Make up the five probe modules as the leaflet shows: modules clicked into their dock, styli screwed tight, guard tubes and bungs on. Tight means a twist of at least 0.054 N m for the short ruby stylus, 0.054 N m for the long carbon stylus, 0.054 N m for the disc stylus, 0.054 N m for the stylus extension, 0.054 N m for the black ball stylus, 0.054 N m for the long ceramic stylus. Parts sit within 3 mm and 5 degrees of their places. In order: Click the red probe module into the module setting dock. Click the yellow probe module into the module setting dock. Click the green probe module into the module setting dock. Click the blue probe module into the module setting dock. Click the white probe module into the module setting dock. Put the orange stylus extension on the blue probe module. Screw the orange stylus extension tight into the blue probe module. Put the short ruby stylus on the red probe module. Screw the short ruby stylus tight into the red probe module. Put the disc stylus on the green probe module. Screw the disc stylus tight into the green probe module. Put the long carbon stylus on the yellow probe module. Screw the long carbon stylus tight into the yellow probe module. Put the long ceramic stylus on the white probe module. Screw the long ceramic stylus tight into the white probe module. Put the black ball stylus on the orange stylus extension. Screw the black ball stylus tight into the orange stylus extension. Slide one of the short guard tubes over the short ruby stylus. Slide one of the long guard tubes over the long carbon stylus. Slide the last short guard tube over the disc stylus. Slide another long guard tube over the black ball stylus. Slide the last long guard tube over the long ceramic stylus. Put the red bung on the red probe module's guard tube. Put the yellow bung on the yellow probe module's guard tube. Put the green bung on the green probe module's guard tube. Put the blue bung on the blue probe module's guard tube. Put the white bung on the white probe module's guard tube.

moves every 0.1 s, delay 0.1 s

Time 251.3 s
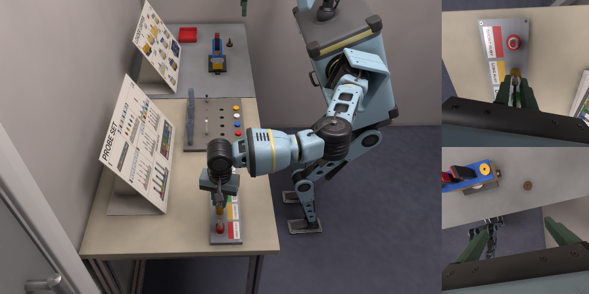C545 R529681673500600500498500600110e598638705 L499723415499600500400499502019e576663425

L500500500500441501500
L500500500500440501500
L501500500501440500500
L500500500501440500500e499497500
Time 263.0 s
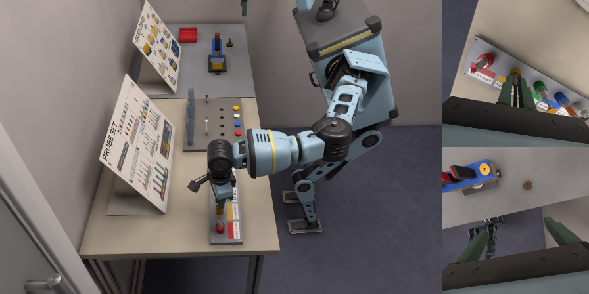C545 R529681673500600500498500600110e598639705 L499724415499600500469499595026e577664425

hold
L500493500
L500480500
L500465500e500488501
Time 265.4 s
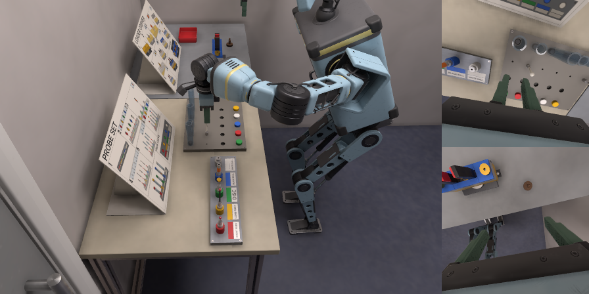C545 R529681673500600500498500600110e598639705 L488707500500600500496500600025e547651450

L497529521
L499531508e495509503
L500528502
L500518500
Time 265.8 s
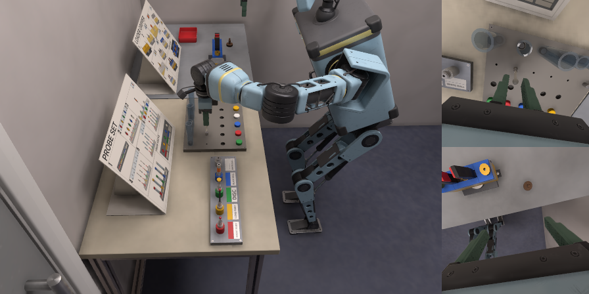C545 R529681673500600500498500600110e598639705 L487719506500600500497500600025e543655454

L500508500
hold
hold
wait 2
L500512500
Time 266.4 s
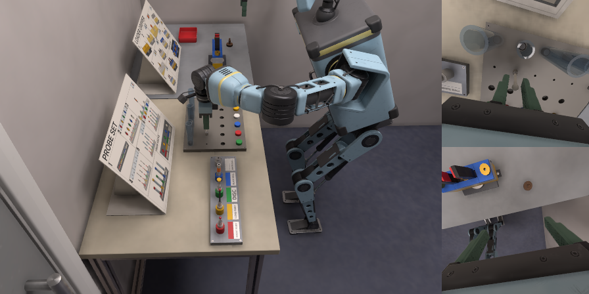C545 R529681673500600500498500600110e598639705 L487721506500600500497500600025e543656453

L500524500500501500500
L501528500
L500523500500500501475
L500514500
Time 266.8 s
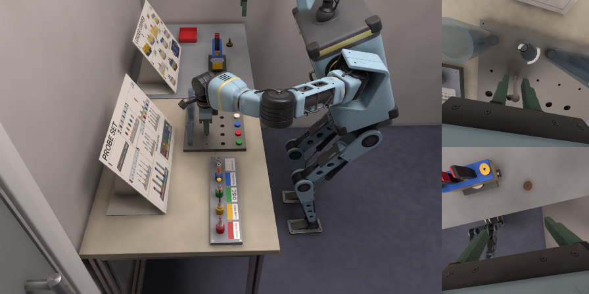C545 R529681673500600500498500600110e598639705 L487731506500600500498500600025e542661454

L500505500500500500500
hold
L500498500
L500487499
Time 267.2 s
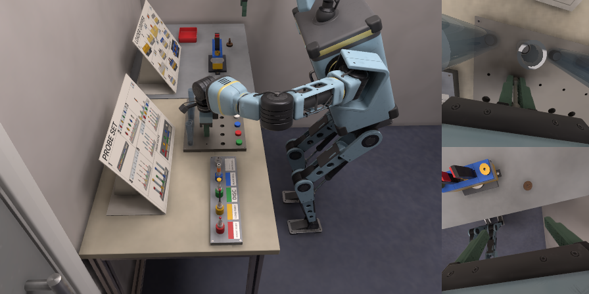C545 R529681673500600500498500600110e598639705 L487733506499600500498500600011e542662454

L500473499500496500500
L502466495500480500500e507481495
L503467491500464500500
L503475488501455500500
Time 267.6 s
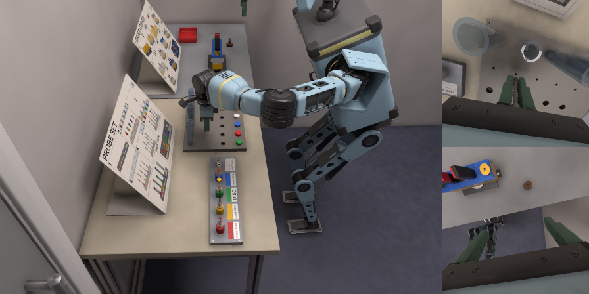C545 R529681673500600500498500600110e598638705 L487721505499600500478499597011e545655452

L504486487501452499500
Re500500499 L503491487500450500500e508492493
L503493487500450500500e508492493
L504496487500450500500e509494492
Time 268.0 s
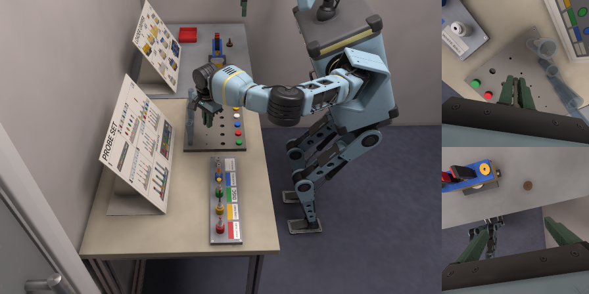C545 R529681673500600500498500600110e599638704 L489715499499600500419499559011e548652448

L504497487500450500500e508494493
L504499487500450500500
L503498488501451500500
L504501487500451499500
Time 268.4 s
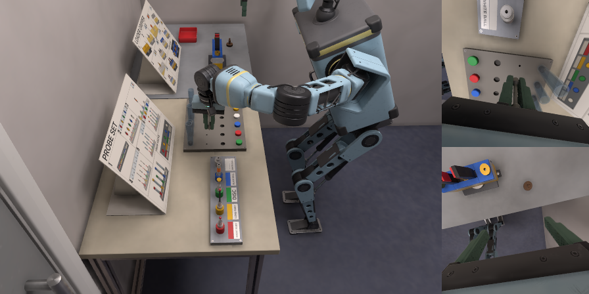C545 R529681673500600500498500600110e599638704 L490714494499600500401499489011e552650445

L504501487500450500500e508497493
L504501487500450500500e508495494
L504500487500450500500e509496493
L504500487500450500500e507498494
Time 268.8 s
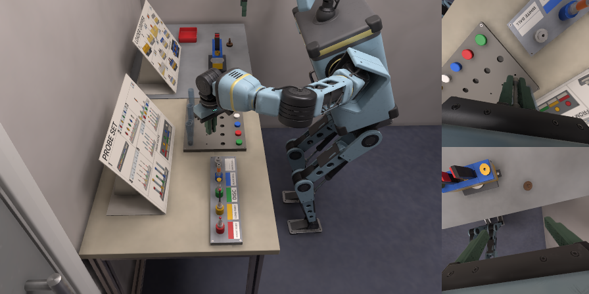C545 R529681673500600500498500600110e598639704 L492715488499600500434500425011e555649442

L503500488500450500500e507496495
L503501487500450500500
L504501487500450500500
L504500487500450500500
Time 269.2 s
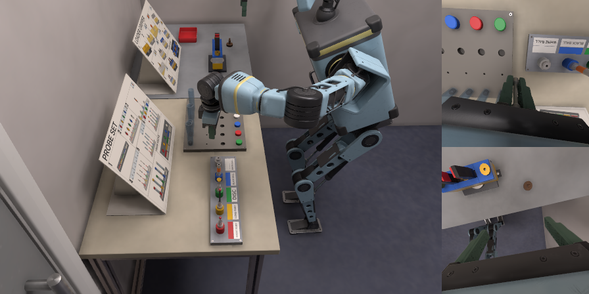C545 R529681673500600500498500600110e599638704 L494715482499600500503500400011e558648439

L504500487500450500500e508496495
L503500487500450500500e507495496
L503500488500450500500e507499495
L504500488501450500500e508500494
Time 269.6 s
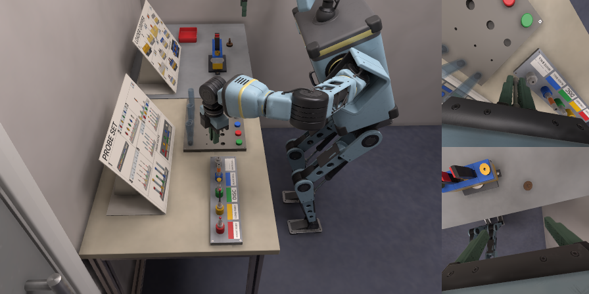C545 R529681673500600500498500600110e599638704 L495715477499600500570501428011e561647437

L504502487501451499500e508507492
L504500487500451499500
L504501486500450499500
L503503487500450500500
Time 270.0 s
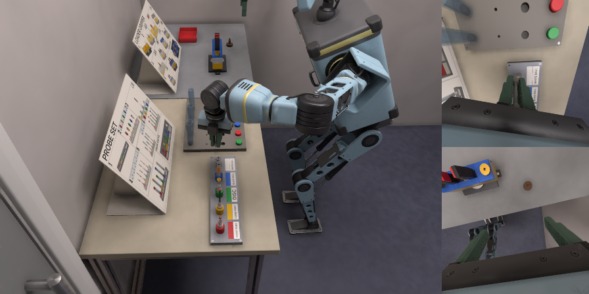C545 R529681673500600500498500600110e599638704 L497715471500600501600500494011e565649434

L503506488500452500500
L503512491500463500500e504502497
L502516494500475500500e502503498
L501511497500488500500e499502500
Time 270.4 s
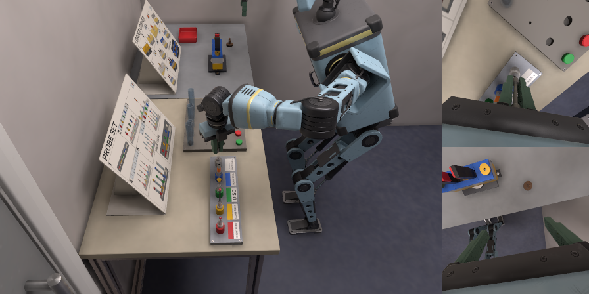C545 R529681673500600500498500600110e599638704 L498719467500600501585500552011e567651432

L500504499500496500500
hold
hold
L501502500
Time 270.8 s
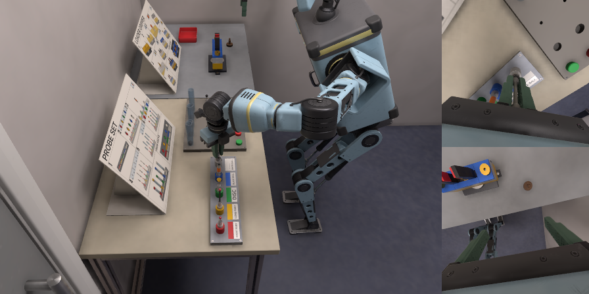C545 R529681673500600500498500600110e599638704 L498721466499600501581500559011e567651432

L502504499
L501505499
L500505500500504500500
L500503500500524500500
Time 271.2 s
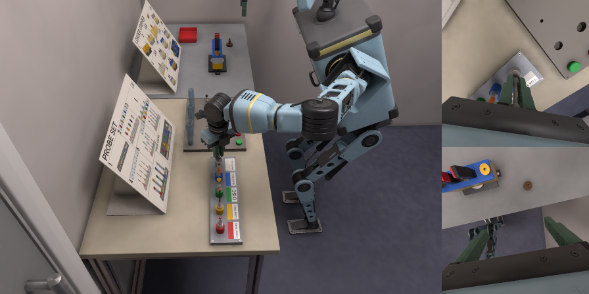C545 R529681673500600500498500600110e599638704 L498723466500600501582500558011e567652432

L500501500500546500500
L500501500500556500500e501502499
L500501500500558501500
L500501500500558501500
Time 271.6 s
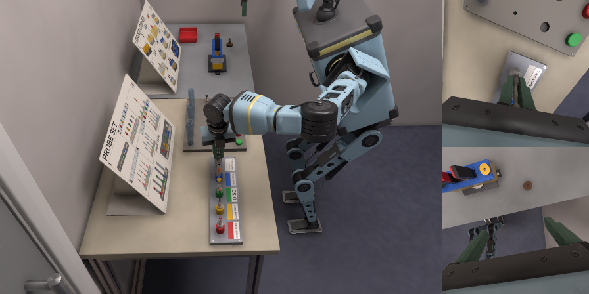C545 R529681673500600500498500600110e599638704 L498723466500600501600500496011e567653432

L500501500499558500500e499503500
L499501500499558500500
L499501500500558500500
L499501499500559500500e501502499
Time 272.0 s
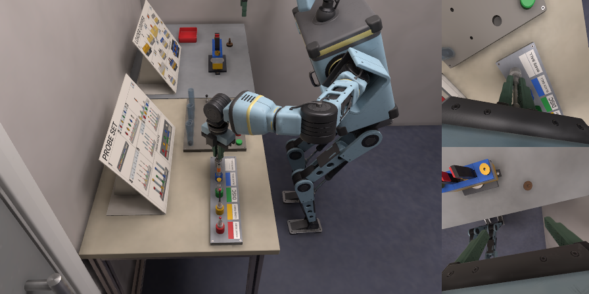C545 R529681673500600500498500600110e599638704 L498723466500600500562500421011e567655432

L500501499500559501500
L500501499500558501500
L499501500500558500500e500501500
L499501500500558500500
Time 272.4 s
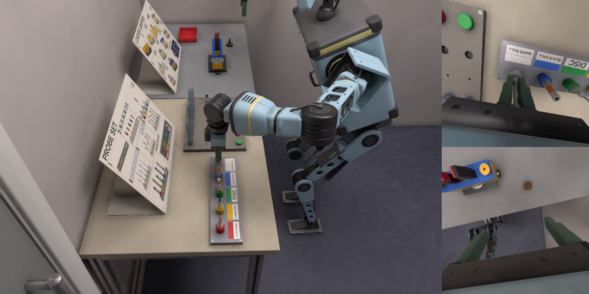C545 R529681673500600500498500600110e599638704 L498723466500600501480500402011e567655431

L499501500500558501500
L499501500500558501500e502500499
L499501500500558501500
L499501500500559501500
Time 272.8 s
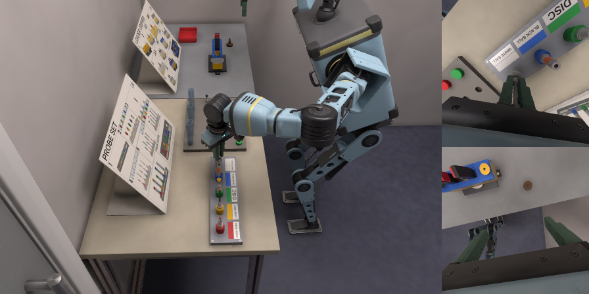C545 R529681673500600500498500600110e599638704 L498723466500600500413500451011e567656431

L499501500500559501500
L499501500500559500500e500501500
L499501500500558500500
L499501500500558501500
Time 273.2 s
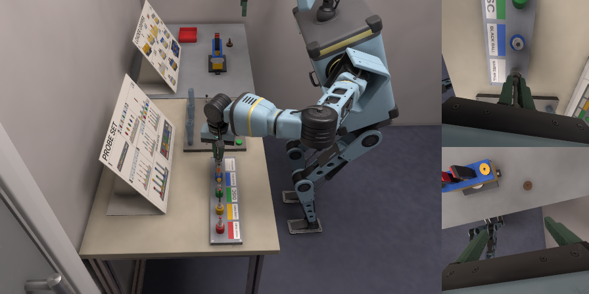C545 R529681673500600500498500600110e599638704 L498723466500600501407500536011e567657431

L500501500500558501500
L500500500500558501500e501500501
L499500500500559500500
L499500500499559500500
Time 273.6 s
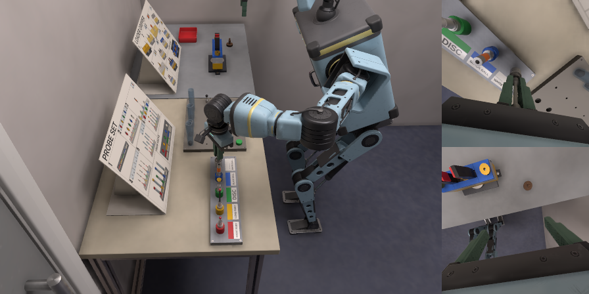C545 R529681673500600500498500600110e598639704 L498723466499600501466499594011e567658431

L500500500500555501500
L500500500500534501500
L500500500500512500500
hold
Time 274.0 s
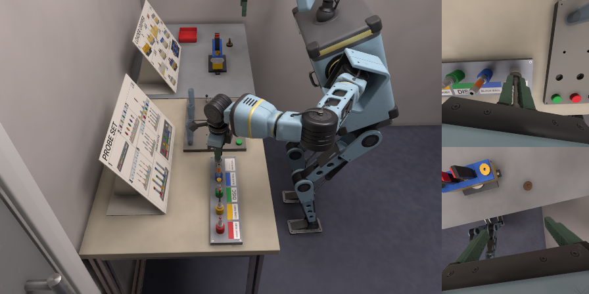C545 R529681673500600500498500600110e599638704 L499723466499600501528499596011e567659430

hold
L499500500500476500514e500496500
L499500500500451500507
L499500500500441500500
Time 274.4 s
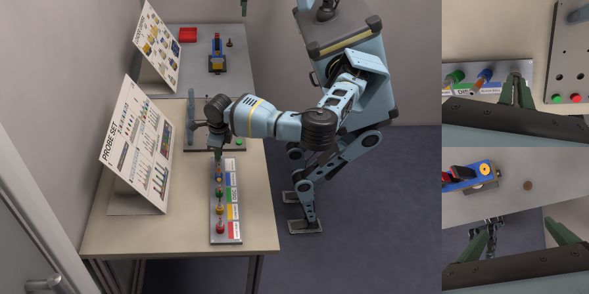C545 R529681673500600500498500600110e599638705 L498723466499600501505499600021e567658431

Re500501499 L501501499500440500500e500497500
L500499500500441500500
L500499500501441500500
L500500500501440500500e500496501
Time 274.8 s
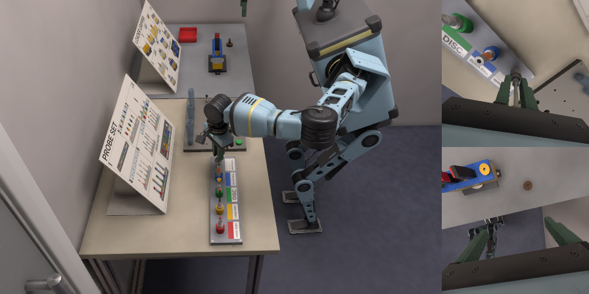C545 R529681673500600500498500600110e599638704 L498723466499600500426499568018e567657431

L501501500500440500500
L500500501500441500500
L500500500500441500500
L500500500501440500500e500496501
